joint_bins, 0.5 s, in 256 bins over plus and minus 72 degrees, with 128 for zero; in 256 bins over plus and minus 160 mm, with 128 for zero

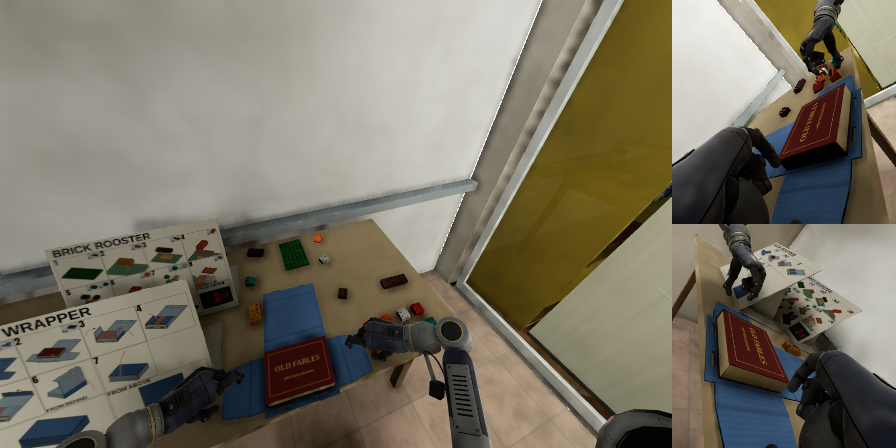R joints 5 -3 11 100 63 -92 -83, 373 -93 812, 13 41 -90, 26 87 43, 38, tips 15 11 114, 15 83 115, 6 43 74, -10 40 66, -21 39 59. L joints -2 -23 43 110 78 -88 -89, 304 229 811, 31 -30 -90, -58 70 -43, 38, tips 15 -11 114, 15 -83 114, 6 -44 74, -10 -40 66, -21 -39 60. Torso joints 569. Base. Camera 117 -6 1444, 79 -6 -61, -7 -100 0

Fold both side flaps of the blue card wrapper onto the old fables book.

131 133 131 120 127 121 121 101 128 128 128 128 128 128 128 128 128 128 128 128 128 128 128 123 138 141 118 124 113 124 101 128 128 128 128 128 128 128 128 128 128 128 128 128 128 128 128 128 128 128
